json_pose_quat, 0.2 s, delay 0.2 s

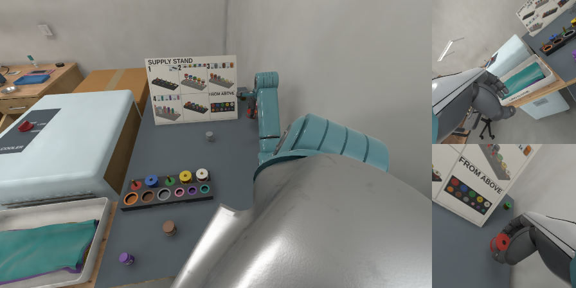R 295 -695 82, 0 0 -100, 42 -91 0, 34, tips 15 23 124, 21 72 125, 4 72 125. L 418 218 147, 20 -14 -97, -80 55 -25, 32, tips 15 -23 124, 21 -70 125, 4 -70 125. Base. Head -59 46. Camera 110 -69 523, 36 -60 -72, -86 -51 0
{"right": {"position": [0.295, -0.695, 0.082], "rotation": [0.000, -0.977, -0.212, 0.000], "gripper": 0.034, "thumb": [0.015, 0.023, 0.124], "index": [0.021, 0.072, 0.125], "middle": [0.004, 0.072, 0.125]}, "left": {"position": [0.418, 0.218, 0.147], "rotation": [0.058, -0.462, 0.878, -0.110], "gripper": 0.032, "thumb": [0.015, -0.023, 0.124], "index": [0.021, -0.070, 0.125], "middle": [0.004, -0.070, 0.125]}, "base": [0.000, 0.000, 0.000], "head": [-1.030, 0.801]}

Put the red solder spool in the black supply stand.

{"right": {"position": [0.318, -0.682, 0.085], "rotation": [0.000, -0.975, -0.224, 0.000], "gripper": 0.019, "thumb": [0.016, 0.036, 0.121], "index": [0.021, 0.062, 0.123], "middle": [0.004, 0.068, 0.124]}, "left": {"position": [0.417, 0.218, 0.147], "gripper": 0.031, "index": [0.021, -0.071, 0.125]}, "head": [-1.028, 0.801]}
